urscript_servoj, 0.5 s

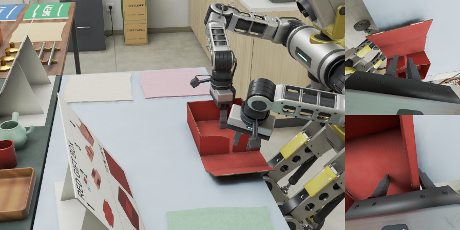R joints 105 8 -103 94 -75 78 -97, 392 37 14, 0 1 -100, 0 -100 -1, 69. L joints 126 75 -117 99 -56 85 -93, 404 318 99, 0 -45 -89, 90 -40 20, 25. Torso joints 229. Base. Camera 753 1302 739, -14 -87 -48, -99 16 -1
servoj([1.8353, 0.1338, -1.8020, 1.6357, -1.3148, 1.3580, -1.7000]) # right
rq_move(95) # right
servoj([2.1936, 1.3033, -2.0432, 1.7313, -0.9712, 1.4892, -1.6258]) # left
rq_move(197) # left
set_torso([0.229])
set_base([0.000, 0.000, 0.0000])

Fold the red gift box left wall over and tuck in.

servoj([1.8254, 0.1168, -1.8177, 1.6231, -1.3196, 1.3622, -1.6985]) # right
rq_move(93) # right
servoj([2.1505, 1.3387, -2.0106, 1.6731, -0.9712, 1.5322, -1.9702]) # left
rq_move(213) # left
